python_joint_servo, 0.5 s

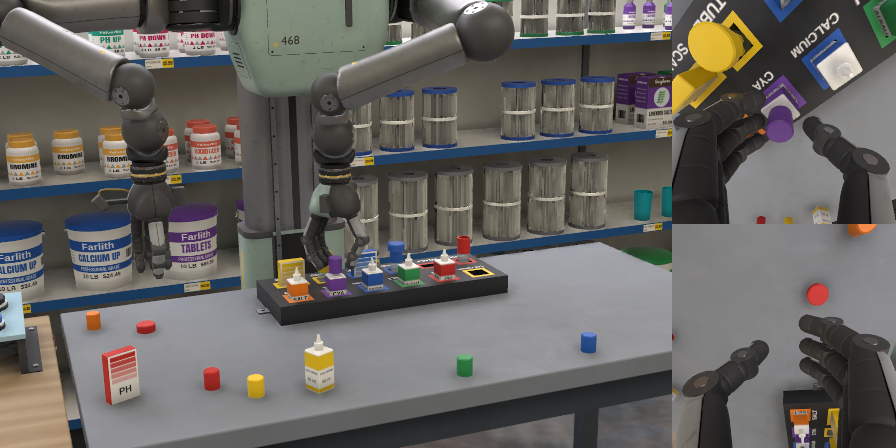R joints 94 81 -124 134 -67 -20 -42, 285 -361 137, 1 0 -100, -100 0 -1, 28, tips 0 -24 145, 23 22 147, 0 22 146, -23 22 146. L joints 81 0 -116 116 -70 -18 71, 267 -27 100, 0 0 -100, 70 72 0, 35, tips 0 27 145, 23 -25 146, 0 -26 147, -23 -25 146. Torso joints 911. Base. Camera 1869 -569 608, -92 31 -25, 33 94 -3
right.servo_j([1.637, 1.419, -2.168, 2.338, -1.164, -0.353, -0.731])
right.gripper.move(0.028)
right.move_thumb(0.000, -0.024, 0.145)
right.move_index(0.023, 0.022, 0.147)
right.move_middle(0.000, 0.022, 0.146)
right.move_ring(-0.023, 0.022, 0.146)
left.servo_j([1.421, -0.008, -2.016, 2.023, -1.223, -0.323, 1.233])
left.gripper.move(0.035)
left.move_thumb(0.000, 0.027, 0.145)
left.move_index(0.023, -0.025, 0.146)
left.move_middle(0.000, -0.026, 0.147)
left.move_ring(-0.023, -0.025, 0.146)
torso.move(0.911)
base.move(0.000, 0.000, 0.000)

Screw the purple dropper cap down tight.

right.servo_j([1.637, 1.419, -2.168, 2.338, -1.164, -0.353, -0.730])
right.move_index(0.023, 0.023, 0.147)
left.servo_j([1.416, -0.002, -2.013, 2.024, -1.226, -0.326, 2.390])
left.gripper.move(0.020)
left.move_thumb(0.000, 0.018, 0.145)
left.move_index(0.023, -0.017, 0.146)
left.move_middle(0.000, -0.016, 0.147)
left.move_ring(-0.023, -0.016, 0.146)
